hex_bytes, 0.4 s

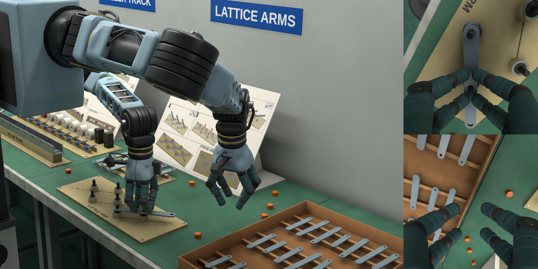R 73 531 1142, 6 99 13, -90 -1 44, 24, tips 18 -20 131, 19 20 131, -19 20 131, -19 -20 131. L -141 618 1270, 0 100 0, 23 0 97, 1, tips 19 9 129, 19 -9 129, -19 -9 129, -19 9 129. Base. Camera 662, 0 32 95, 100 -1 0

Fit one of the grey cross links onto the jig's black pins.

800800800800800800C82800800800800800800800800800800800800802804829801808803FFF800800800800800800800800800800800800800800800
